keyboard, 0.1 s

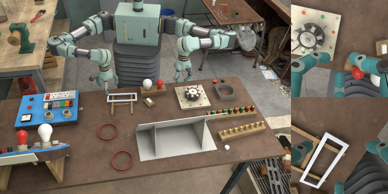R -228 1001 1013, 0 100 0, -8 0 100, 97, tips 0 -56 147, 49 28 147, -49 28 146. L 207 898 981, 1 100 2, -64 2 -77, 36, tips 0 26 147, 23 -13 147, -23 -13 147. Base. Camera 1903, 0 73 68, 100 -1 0

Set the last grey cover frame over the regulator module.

R> d18 f7 w1 x1 L> x1
